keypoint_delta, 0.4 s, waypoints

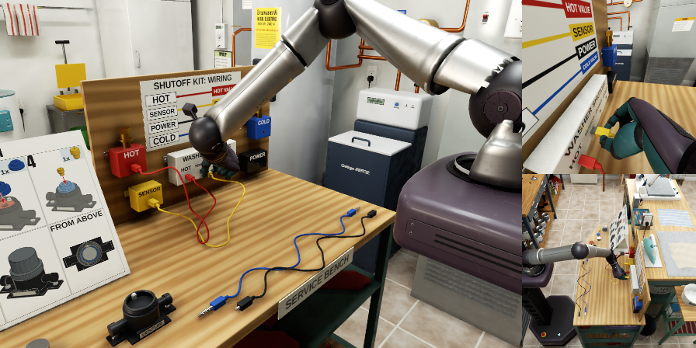R -130 370 929, -46 77 44, 71 3 70, 3, tips 16 34 124, 16 59 125, 6 45 63, -10 43 56, -22 42 51. Base. Camera 467, 1 37 93, 100 -2 0

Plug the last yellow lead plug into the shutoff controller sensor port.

R494500504502500500495499495t504527488i505473487m501500500r500500500l500500500 B500500500
